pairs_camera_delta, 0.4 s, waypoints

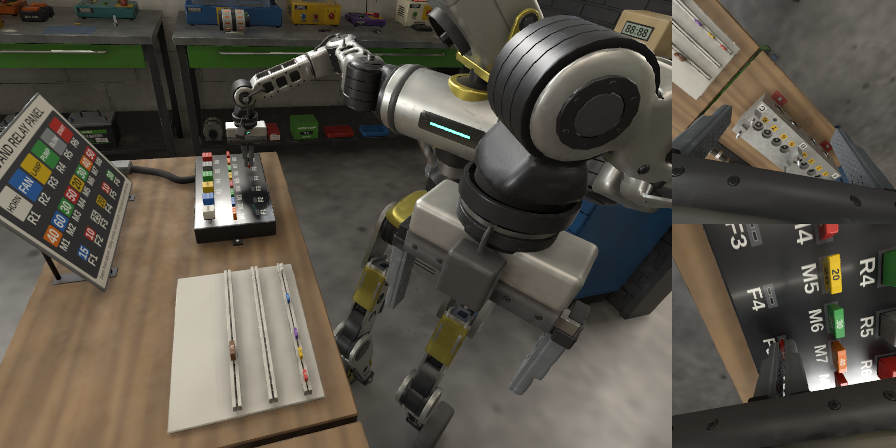R -265 -187 1143, -8 78 62, -96 11 -26, 4. L 102 93 326, -8 78 62, 75 45 -48, 110. Base. Camera 634, 8 -78 -62

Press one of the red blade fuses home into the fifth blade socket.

R: position x=+0 y=+8 z=+6 rotation rx=+0.0 ry=+0.0 rz=+0.1 grip=-4 | base forward=+0 left=+0 turn_left=+0.0
